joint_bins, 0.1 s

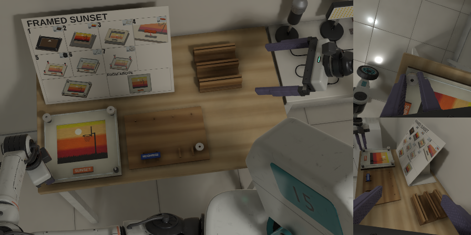R joints 81 43 -77 97 112 -47 146, 531 -1 1066, 19 82 -54, 98 -22 0, 128. L joints 43 105 -73 96 -80 60 116, 265 610 844, 0 0 -100, 81 59 0, 24. Torso joints 375. Base. Camera -64 210 2131, 38 2 -92, 5 -100 0

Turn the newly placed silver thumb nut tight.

128 128 128 128 128 128 128 254 128 128 128 128 128 128 89 28 128 128 128 128
